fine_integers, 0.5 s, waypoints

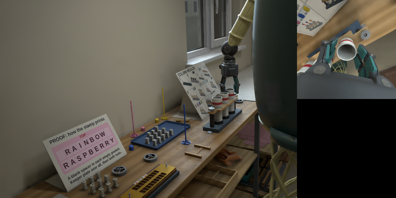R 674 -469 151, 0 0 -100, -56 -83 0, 59. Camera -252 756 558, 78 -56 -27, -60 -79 -8
67426,-46853,15069,30012,-9186,45,5916

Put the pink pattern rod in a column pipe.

69684,-40215,19564,29659,-10119,93,5515
